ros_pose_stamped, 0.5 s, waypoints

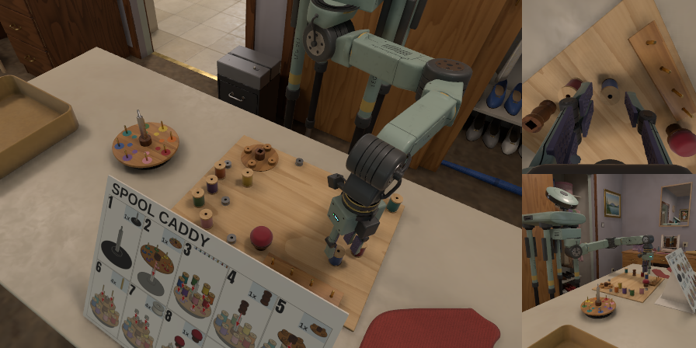R 728 287 72, 0 0 -100, 82 -57 0, 42. Base. Camera 1168 325 709, -60 -32 -73, -52 85 5
pose: {position: {x: 0.7280, y: 0.2870, z: 0.0723}, orientation: {x: 0.886, y: 0.463, z: 0.000, w: 0.001}}
gripper: {position: 0.0425}
base: {forward: 0.0000, left: 0.0000, turn_left: 0.000}

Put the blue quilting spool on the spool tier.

pose: {position: {x: 0.7291, y: 0.2853, z: 0.0503}, orientation: {x: 0.887, y: 0.463, z: -0.001, w: 0.001}}
base: {forward: -0.0004, left: 0.0000, turn_left: 0.000}
